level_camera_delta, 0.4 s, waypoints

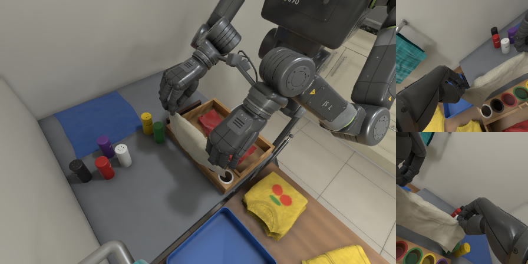R -30 398 391, -25 94 -22, -72 -34 -61, 0, tips 16 53 119, 22 58 126, 3 56 125, -13 52 122, -27 53 110. L 85 398 255, 2 100 4, 76 -4 65, 0, tips 16 -53 119, 21 -57 125, 5 -54 124, -13 -51 122, -27 -53 109. Base. Camera 608, 6 78 62, 100 -8 0

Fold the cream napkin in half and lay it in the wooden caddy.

R540499544501500500500t502517490i498481492m501492496r500500500l500500500 L541499543501500499500t504484490i498518492m500505497r500500500l500500500 B500500500
